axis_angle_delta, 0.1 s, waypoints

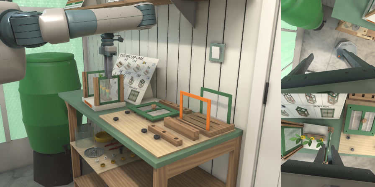R 573 -171 187, 0 0 -100, -48 -88 0, 26. L 397 420 338, 0 0 -100, 0 -100 0, 128. Base. Camera -484 -1012 456, 83 50 -26, 52 -86 0

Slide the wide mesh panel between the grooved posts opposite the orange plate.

right position: 0.0 -0.3 2.4; rotation: 0.73 -0.69 0.02 0.1
left position: 0.0 -0.1 0.0; rotation: 0.69 -0.72 -0.03 0.1
base: 0.0 0.0 0.0
